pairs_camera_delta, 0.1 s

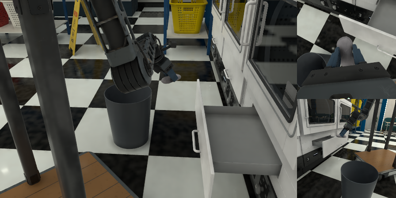R 106 -104 1250, 52 56 65, 50 42 -76, 38. Camera 1030, -2 -87 -49

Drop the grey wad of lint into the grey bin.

position x=-40 y=-19 z=+34 rotation rx=+0.4 ry=-4.7 rz=-2.7 grip=-1
